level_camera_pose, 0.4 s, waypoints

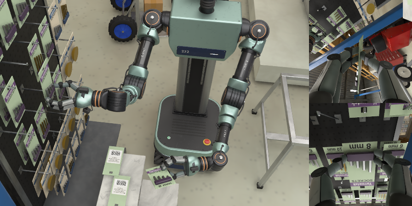R -352 959 866, -99 -2 12, -12 0 -99, 62, tips 0 -40 146, 12 39 147, -12 39 147. L 62 1279 742, -97 -7 -21, 7 82 -56, 0, tips 0 6 145, 12 -8 146, -12 -7 146. Camera 1741, 1 76 65, 100 -2 0
R412740467401498512488500401062t500500500i500500500m500500500 L516820435403493479507582444000t500500500i500500500m500500500

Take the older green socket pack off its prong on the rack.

R411773481401500512488500401047t500512499i500490499m500490499 L516820435403493479507582443000t500483491i500517491m500516492
